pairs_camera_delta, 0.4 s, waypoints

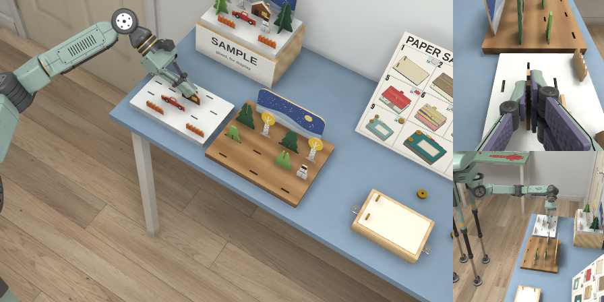R -101 -171 1491, 68 70 24, -54 69 -49, 3. Base. Camera 1201, 5 -55 -83

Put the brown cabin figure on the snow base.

position x=+0 y=+2 z=+1 rotation rx=+0.0 ry=+0.1 rz=+0.3 grip=+13 | base forward=+0 left=+0 turn_left=+0.0
